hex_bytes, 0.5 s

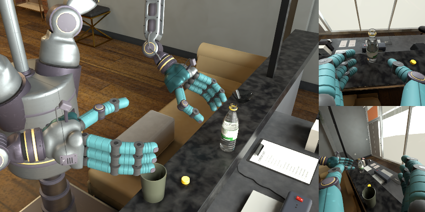R -73 530 717, 93 7 37, 36 12 -93, 202, tips 0 -119 232, 37 116 235, 0 116 235, -37 116 235. L 203 723 1119, 66 54 -52, -62 1 -79, 116, tips 0 73 232, 37 -71 235, 0 -70 235, -37 -70 235. Camera 874, 0 54 84, 100 0 0

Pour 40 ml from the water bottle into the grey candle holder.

7FC8048007FF80080000080080080080080080080080080080080080083480D92680080080088580078380080086C80080086C80080086C800
